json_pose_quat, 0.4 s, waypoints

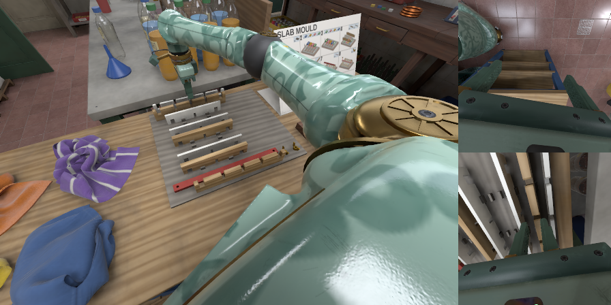R 630 -373 916, -2 0 -100, 91 -41 -2, 22. L 205 578 1012, 1 0 -100, 58 82 1, 110. Base. Head -48 54. Camera 136 -54 1311, 39 -44 -81, -74 -67 0
{"right": {"position": [0.630, -0.373, 0.916], "rotation": [0.006, -0.838, -0.545, 0.010], "gripper": 0.022}, "left": {"position": [0.205, 0.578, 1.012], "rotation": [0.005, 0.302, 0.953, 0.001], "gripper": 0.110}, "base": [0.000, 0.000, 0.000], "head": [-0.837, 0.943]}

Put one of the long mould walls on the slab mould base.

{"right": {"position": [0.637, -0.372, 0.912], "rotation": [0.002, -0.841, -0.541, 0.009]}, "left": {"position": [0.204, 0.578, 1.012]}}
